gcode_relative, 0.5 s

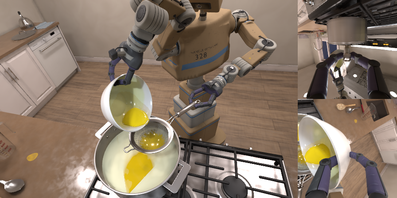R 281 -607 1303, -29 -55 -78, -88 -18 45, 0, tips 0 -5 145, 0 11 144. L 366 -326 1096, 16 -98 -14, 99 16 -1, 14, tips 0 15 145, 0 -16 145. Camera 751 -677 1631, -68 26 -69, 47 87 -13

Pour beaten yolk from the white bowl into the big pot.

T1 G91 G1 X-15.4 Y-5.0 Z-7.4 A4.3 B-5.7 C-1.4 S0.0
T2 G91 G1 X0.0 Y0.0 Z0.0 A0.0 B0.0 C0.0 S0.2
